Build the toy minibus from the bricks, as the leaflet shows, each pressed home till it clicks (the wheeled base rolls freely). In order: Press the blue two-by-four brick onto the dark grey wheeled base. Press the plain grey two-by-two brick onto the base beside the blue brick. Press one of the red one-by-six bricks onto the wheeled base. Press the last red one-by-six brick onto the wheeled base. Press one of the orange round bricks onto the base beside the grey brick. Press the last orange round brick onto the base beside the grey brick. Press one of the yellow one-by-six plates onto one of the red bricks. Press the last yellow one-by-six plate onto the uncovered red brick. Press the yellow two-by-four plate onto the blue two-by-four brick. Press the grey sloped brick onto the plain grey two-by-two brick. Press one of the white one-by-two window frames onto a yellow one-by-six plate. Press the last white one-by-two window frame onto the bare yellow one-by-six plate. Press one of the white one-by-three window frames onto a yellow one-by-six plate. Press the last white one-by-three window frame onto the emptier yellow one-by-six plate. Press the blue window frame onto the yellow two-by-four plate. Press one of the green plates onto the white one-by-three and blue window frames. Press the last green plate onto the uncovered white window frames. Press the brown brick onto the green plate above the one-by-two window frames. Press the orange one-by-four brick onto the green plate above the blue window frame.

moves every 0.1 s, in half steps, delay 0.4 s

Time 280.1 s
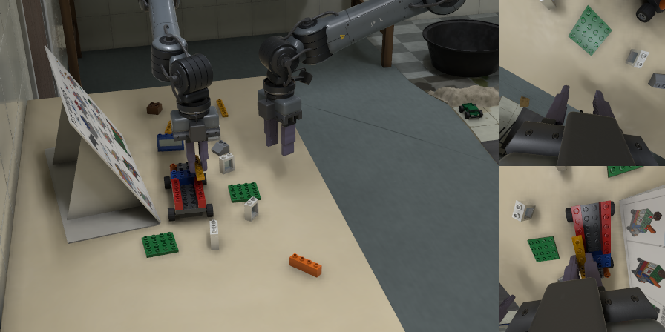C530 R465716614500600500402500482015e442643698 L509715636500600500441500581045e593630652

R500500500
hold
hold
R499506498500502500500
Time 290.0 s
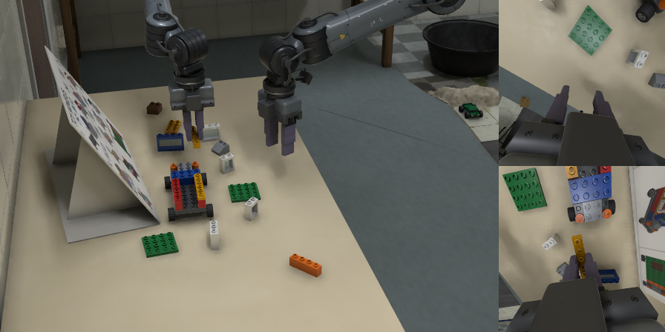C530 R461714646501600500401501483015e436641728 L509715636500600500441500581045e593630652

R484492402500502500500
R488514418
R491534439
R493538468
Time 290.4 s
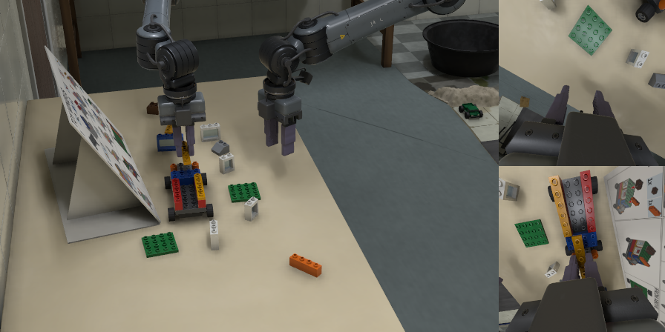C530 R457711624500600500401500484015e442644709 L509715636500600500441500581045e593630652

R496530491
R498516501
hold
hold
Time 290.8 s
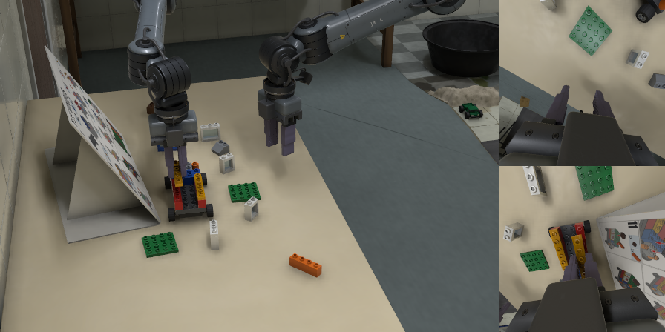C530 R454714606500600501401500485015e440642690 L509715636500600500441500581045e593630652

hold
R503506500
R503510500500502500500
R500510500
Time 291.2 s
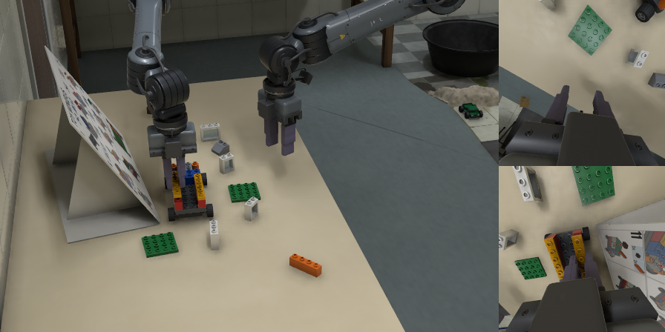C530 R454718604500600500401500485015e438641688 L509715636500600500441500581045e593630652

R499506498
R500506500
R501508502
R500514507
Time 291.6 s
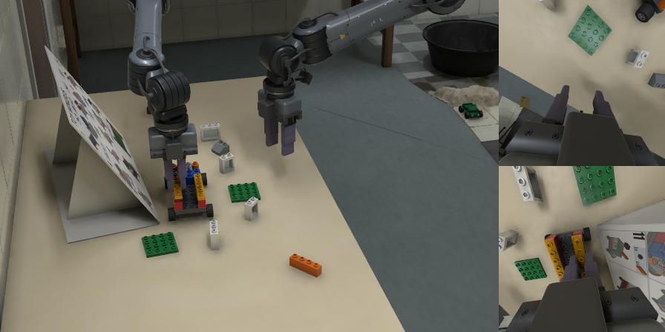C530 R454719604500600500401500485015e438641688 L509715636500600500441500581045e593630652

R501520512503500500500
R499524516e489500496
R501526514
R501528514
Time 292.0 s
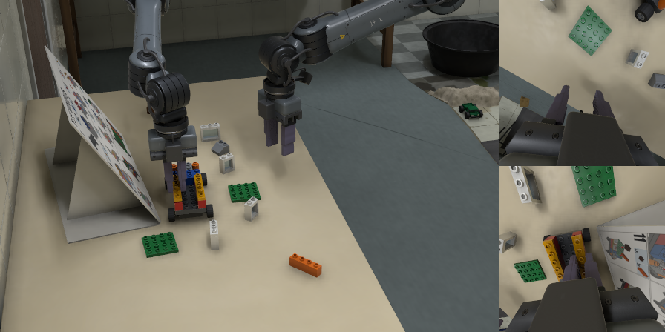C530 R454720604500600500401500486015e438641687 L509715636500600500441500581045e593630652

hold
hold
hold
R500516510
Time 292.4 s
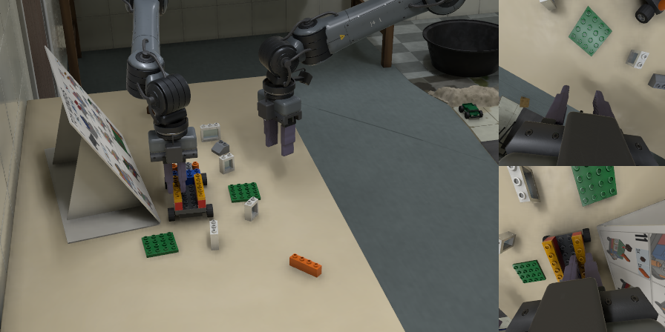C530 R454721604500600500401500486015e437641687 L509715636500600500441500581045e593630652

R501506504500500500510
R501504502500500500509
hold
hold
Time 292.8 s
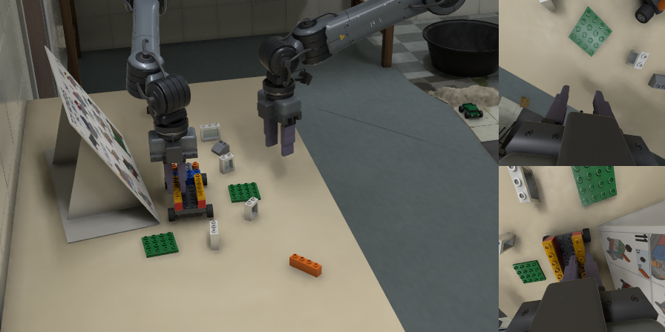C530 R454721604500600500401500486015e437641687 L509715636500600500441500581045e593630652

hold
hold
R499496498
R500486500
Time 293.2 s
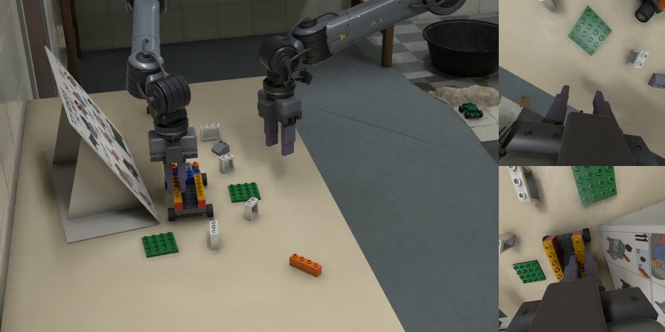C530 R454721604500600500401500486022e437641687 L509715636500600500441500581045e593631652

R501474504500498500500
R499468518500494500500
R496470538500490500540
R492484559500478500540
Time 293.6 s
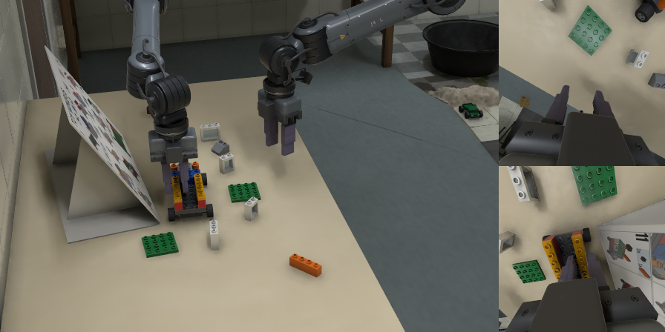C530 R454721604500600500401500486024e436641687 L509715636500600500441500581045e593630652

R490500573500468500540
R490506583500464500540
R490508590500464500540
R490510593503464500540
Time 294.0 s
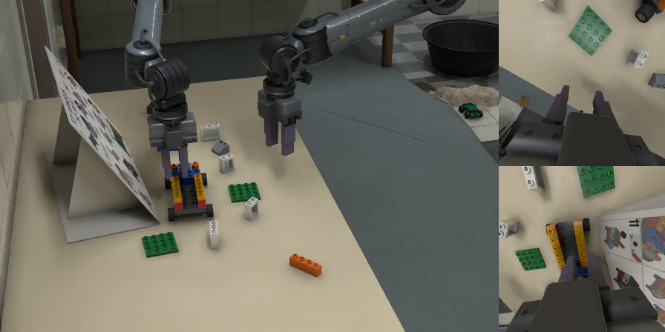C530 R454714610500600500402500479024e439642693 L509715636500600500441500581045e593630652

R489508591503464500527
R490508590500464500500
R490508593500464500500
R488508594500464500500
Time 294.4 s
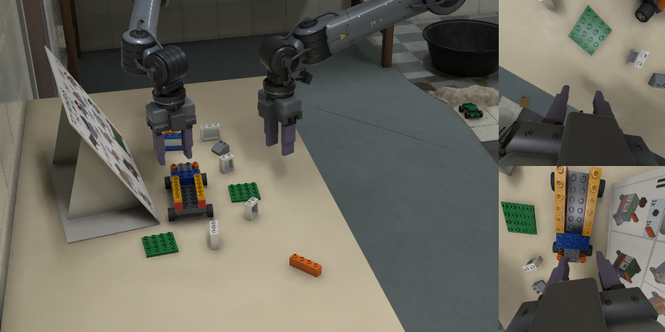C530 R451715629500600500411500454058e436644709 L509715636500600500441500581045e593630652

R489508591500464500500
R489508591502464499500
R489508591502464499500
R489508591500464500500
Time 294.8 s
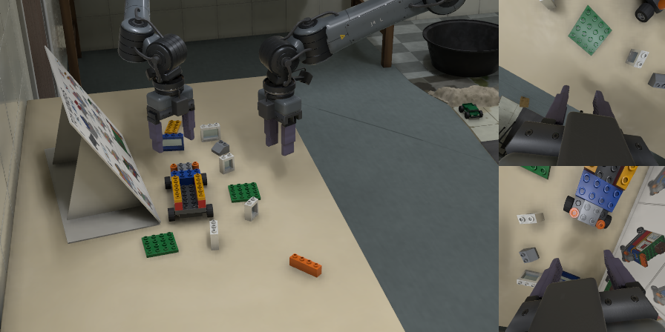C530 R449717649500600500428499431078e427641725 L509715636500600500441500581045e593630652

R489508591500464500500
R490508593502464499500
R490508590500466497500
R491508584499468498500
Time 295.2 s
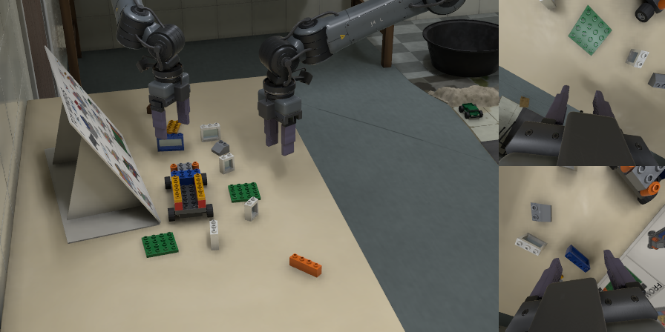C530 R447718670500600500450500414078e410631737 L509715636500600500441500581045e593630652

R491506574500470500500
R493504553500478500500
R496502531500488500500
R498500514500494500500
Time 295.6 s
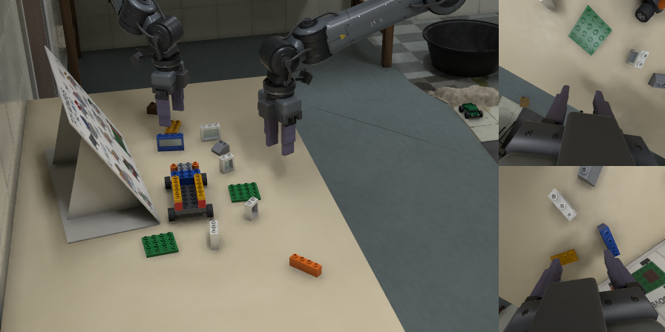C530 R444720690500600500474500403078e394618744 L509715636500600500441500581045e593630652

R501500504
hold
hold
R503514500
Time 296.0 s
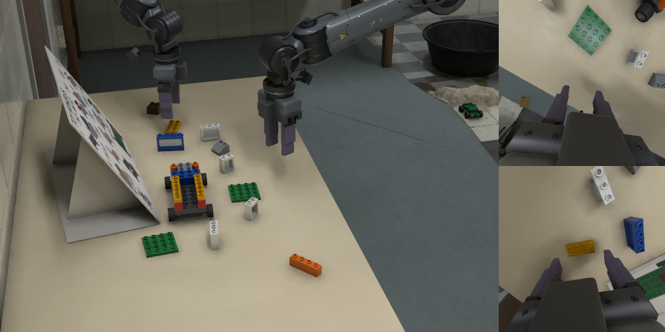C530 R443721700500600500489500401078e389611747 L509715636500600500441500581045e593630652

R503528500
R502542499
R500550500
R500546500
R500532500
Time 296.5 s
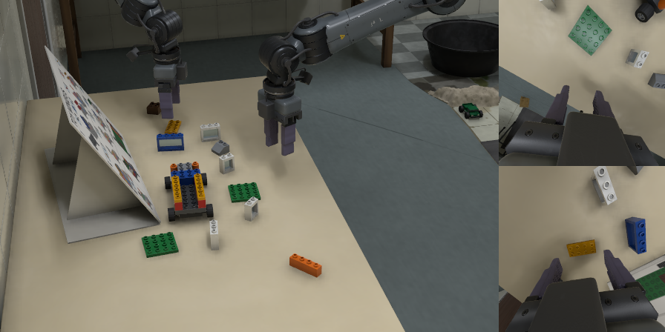C530 R443722700500600500489500401078e390611747 L509715636500600500441500581045e593630652

R500516500
hold
R500500500
R500500500500500500473
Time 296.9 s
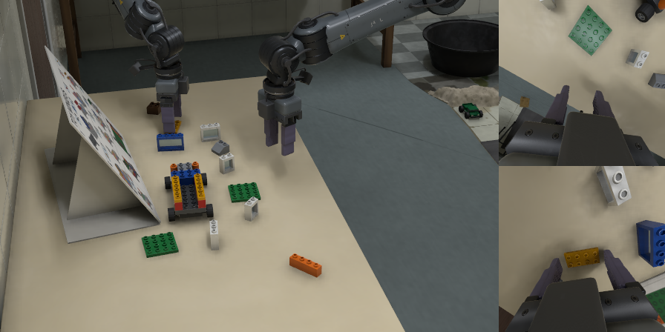C530 R443732700500600500489500401078e393616745 L509715636500600500441500581045e593630652

hold
hold
hold
hold
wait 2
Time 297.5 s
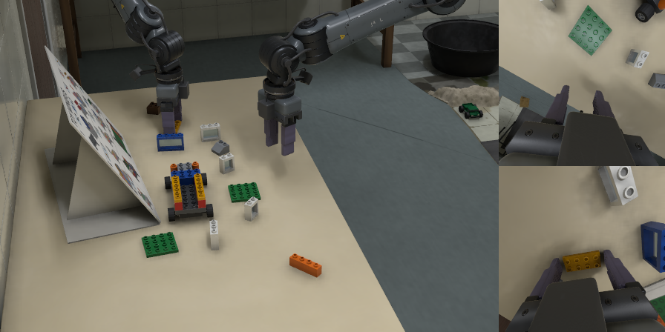C530 R443734700500600500489500401078e394617744 L509715636500600500441500581045e593630652

hold
R500488500
R500472497
R502452489
R503438478500502500500
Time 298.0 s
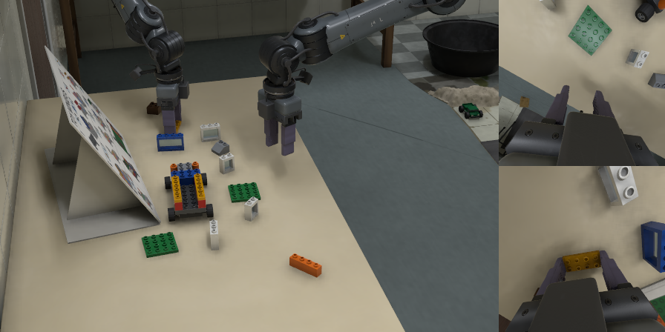C530 R443734700500600500489500401063e394617744 L509715636500600500441500581045e593630652

R506446465500508500500
R507464457500516500500
R511480454500526500500
R508490454500534500500
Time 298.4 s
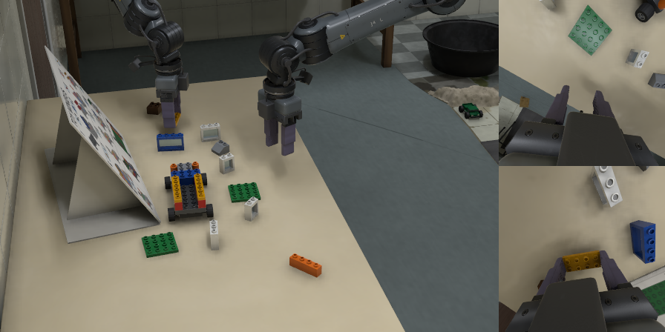C530 R444726699500600500489500401063e392614745 L509715636500600500441500581045e593630652

R509494443500536500500
R514498432500536500500
R515500426500534500500
R515498426500534500500
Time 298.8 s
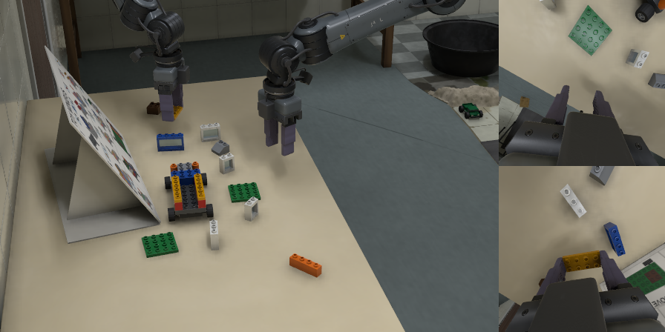C530 R445719690500600500474500404063e393616745 L509715636500600500441500581045e593630652

R513498425501536502500
R513498425501536502500
R515498426500534500500
R513498428500534500500
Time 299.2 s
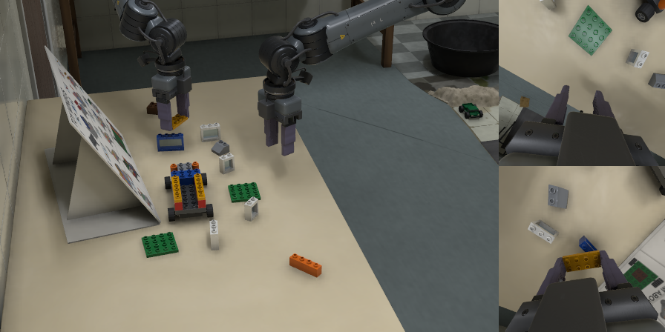C530 R448718675500600500449500414063e403625742 L509715636500600500441500581045e593630652

R513498425498536501500
R513496425498536501500
R512496426500534500500
R515498426500534500500
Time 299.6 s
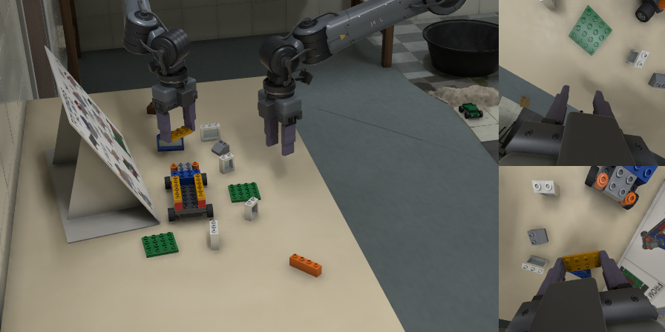C530 R451718658500600500428500431063e420636735 L509715636500600500441500581045e593630652

R515498426498534501500
R512496426498534501500
R511496432500532500500
R511498442500528500500
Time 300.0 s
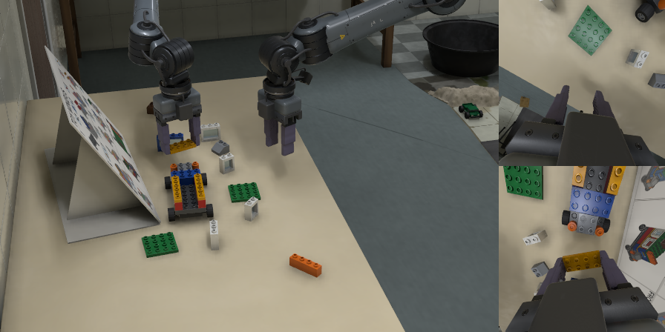C530 R454717642500600501412501453063e432642724 L509715636500600500441500581045e593630652

R509500458500520500500
R503498475498512501500
R502498489497506500500
hold
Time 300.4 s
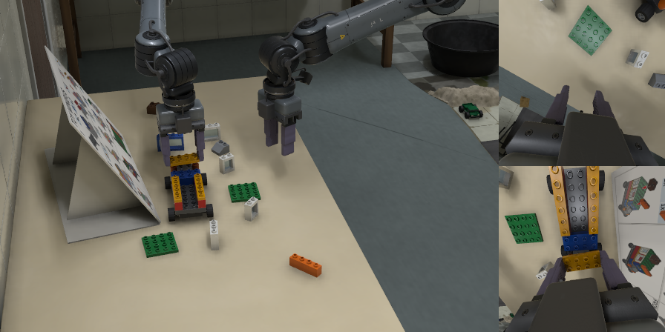C530 R457717626500600501403500477063e438644711 L509715636500600500441500581045e593630652

hold
hold
R500506500
R500512500
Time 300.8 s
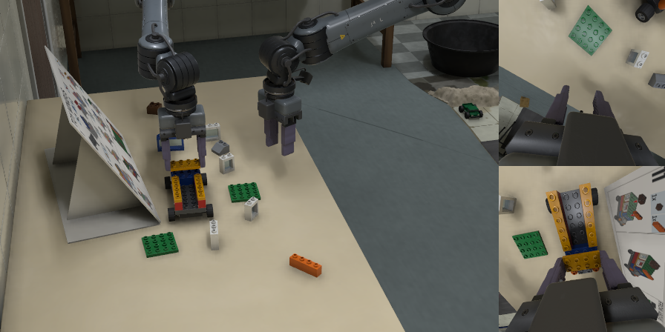C530 R458717621500600500401500485063e439644706 L509715636500600500441500581045e593630652

R500514500501502502500
R499514498
R500510497
hold
R502502499
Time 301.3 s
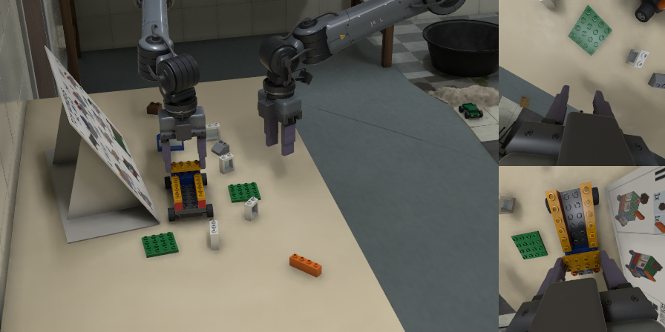C530 R458718621500600500401500485063e438644705 L509715636500600500441500581045e593630652

R500502500
R498506501
R500510503
R499516508503500500500
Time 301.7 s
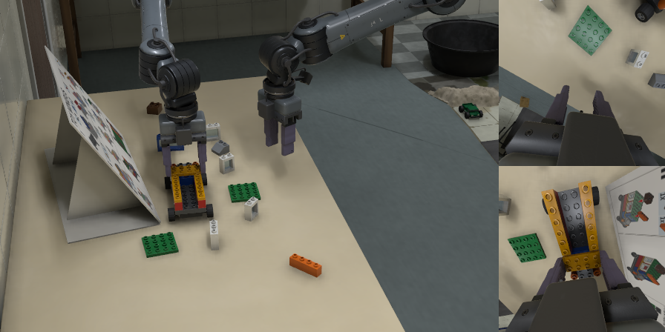C530 R458720621499600500401499486063e437644704 L509715636500600500441500581045e593630652

R500522513
R498530517
R499536518
R497538520
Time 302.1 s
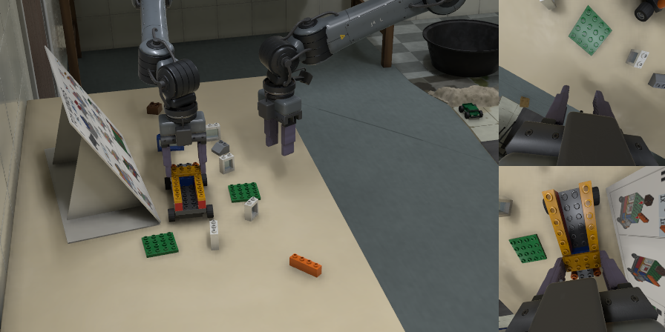C530 R458720620500600499401500486063e437644704 L509715636500600500441500581045e593630652

hold
R499536518
hold
R498528514504500499500
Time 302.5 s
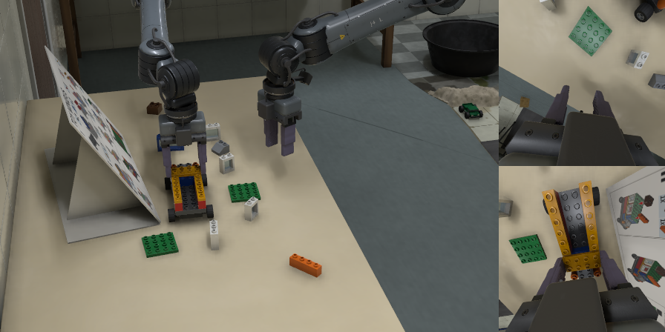C530 R458720620500600499401500486063e437643704 L509715636500600500441500581045e593630652

R500516510
R498506504502500499500
R500502500
hold
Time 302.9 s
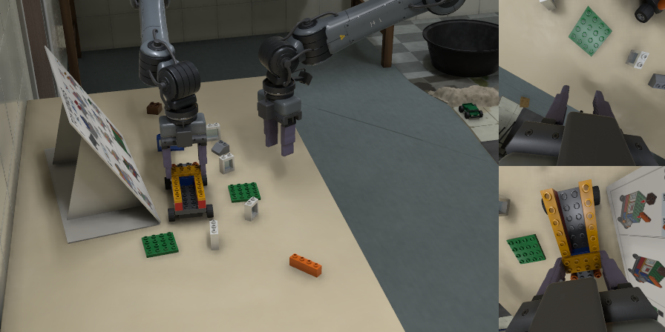C530 R458721621500600499401499486063e436643704 L509715636500600500441500581045e593630652

hold
hold
R498498501
R500494500
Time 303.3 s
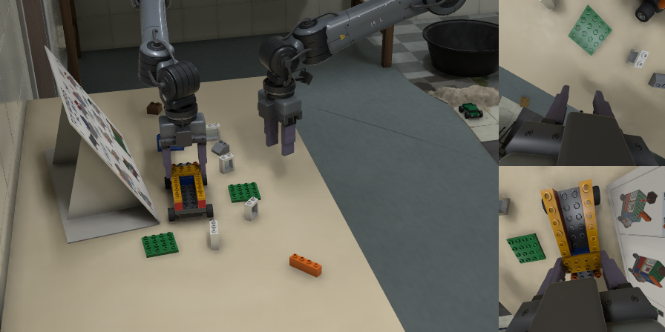C530 R458721621500600500401500486063e437644704 L509715636500600500441500581045e593631652

R502494499
hold
hold
R499502498
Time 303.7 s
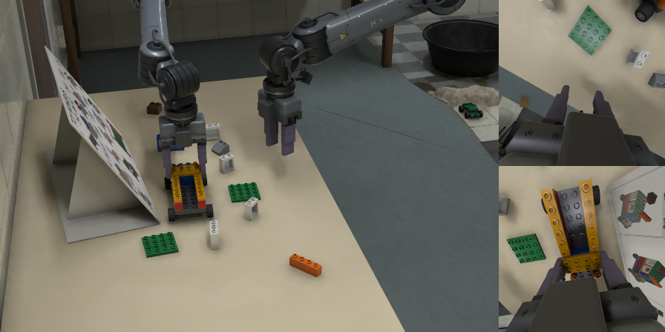C530 R458721621500600500401500486063e437644704 L509715636500600500441500581045e593630652

hold
R499502498
R500504500
R500504500
R500504500
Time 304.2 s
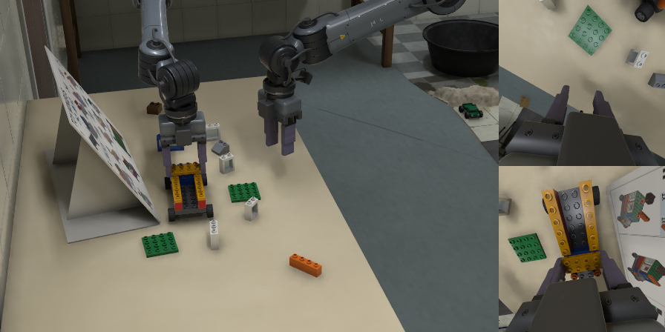C530 R458720621500600500401500486063e437644704 L509715636500600500441500581045e593630652

R500504500
R501506502
R501510504
R499512506501500502500
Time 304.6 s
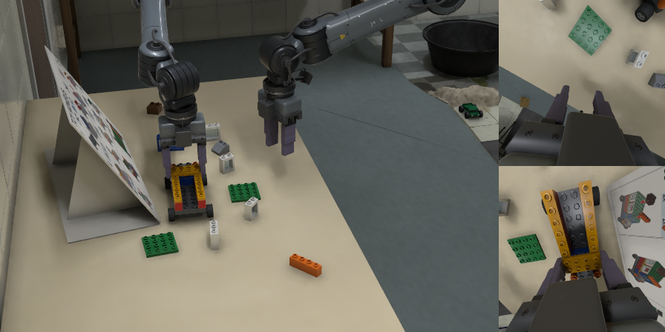C530 R458721621500600500401500486063e437644704 L509715636500600500441500581045e593630652

hold
hold
R499512508
hold
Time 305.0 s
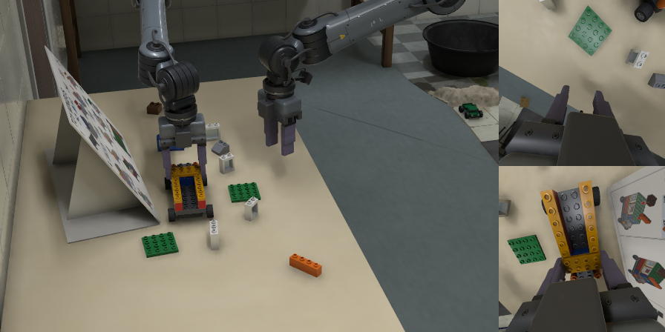C530 R458721620500600500401500486063e437643704 L509715636500600500441500581045e593630652

hold
R499512506
R499510506
R500504503
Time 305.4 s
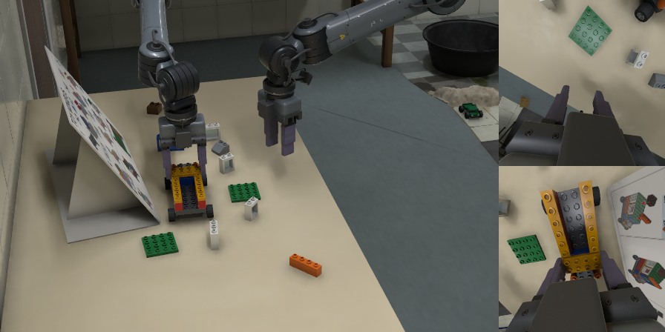C530 R458721621500600500401500486063e437644704 L509715636500600500441500581045e593630652

R498500501501500502510
R500500500500500500508
hold
hold
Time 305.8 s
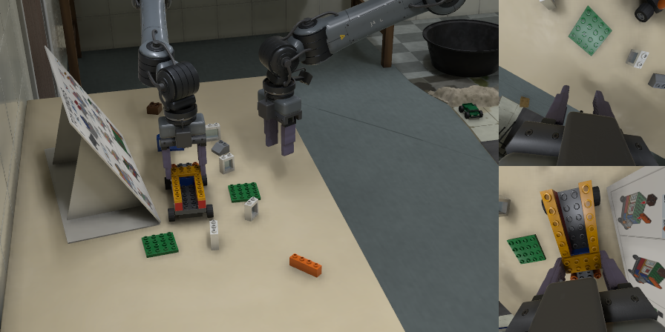C530 R458721621500600500401500486063e437644704 L509715636500600500441500581045e593630652

hold
hold
R500496500
R500490500
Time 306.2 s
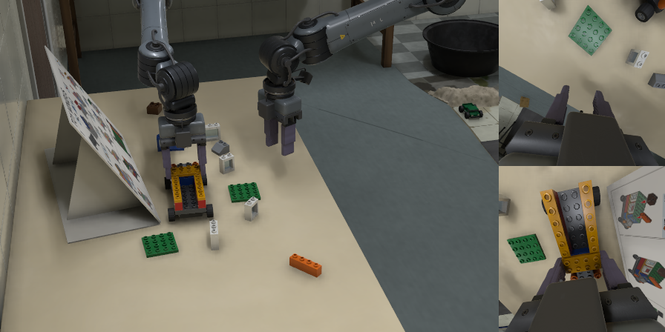C530 R458721621501600500401501486063e438644704 L509715636500600500441500581045e593630652

R500484500
R500482500
R500486500
R500494500
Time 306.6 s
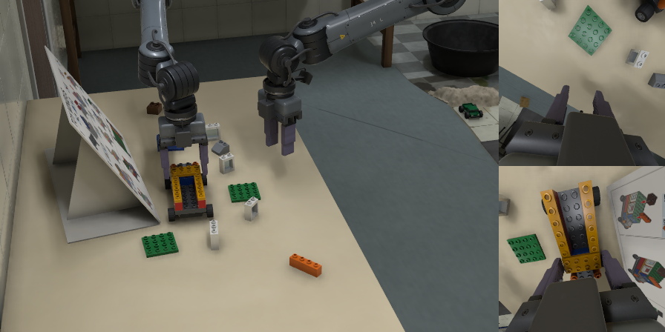C530 R458721621500600500401500486071e437644704 L509715636500600500441500581045e593630652

hold
hold
R500500500500500500467
hold
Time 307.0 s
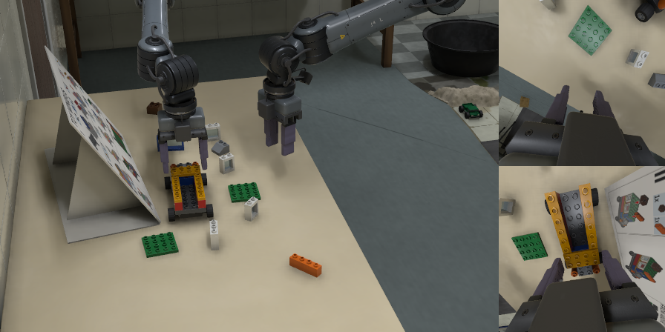C530 R458717621500600500401500486071e439644705 L509715636500600500441500581045e593630652

hold
hold
hold
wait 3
R500502500
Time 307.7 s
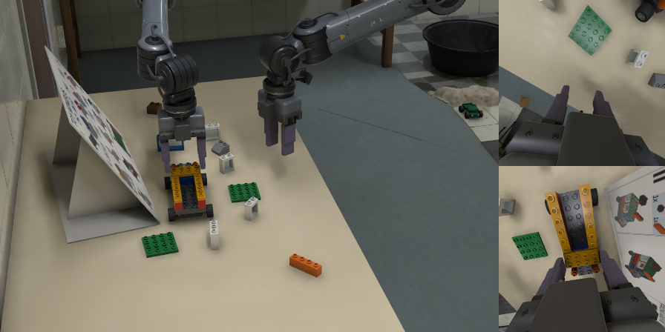C530 R457717621500600500401500486057e439644705 L509715636500600500441500581045e593630652

R500508500
R500512503501500502500
R499518508
R500526513
R499532516503500500500
